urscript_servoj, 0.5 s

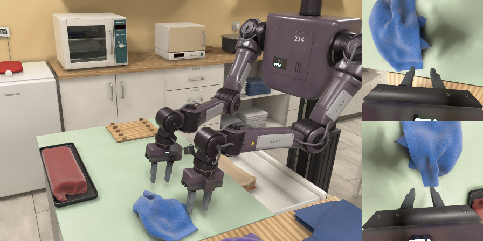R joints 32 -7 -20 66 27 -91 -84, 614 -89 866, 14 -2 -99, 97 -20 14, 40. L joints 28 -6 -13 71 10 -92 -95, 611 105 867, 14 -2 -99, -98 16 -14, 40. Torso joints 786. Base. Camera 1158 757 1482, -55 -75 -38, -81 59 2
servoj([0.5521, -0.1255, -0.3543, 1.1513, 0.4750, -1.5891, -1.4707]) # right
rq_move(163) # right
servoj([0.4962, -0.1066, -0.2352, 1.2377, 0.1819, -1.6006, -1.6583]) # left
rq_move(162) # left
set_torso([0.786])
set_base([0.000, 0.000, 0.0000])

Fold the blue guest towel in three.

servoj([0.6627, -0.1731, -0.2502, 0.9286, 0.3533, -1.5494, -1.5478]) # right
rq_move(173) # right
servoj([0.6238, -0.1353, -0.1916, 0.9887, 0.1773, -1.5522, -1.6344]) # left
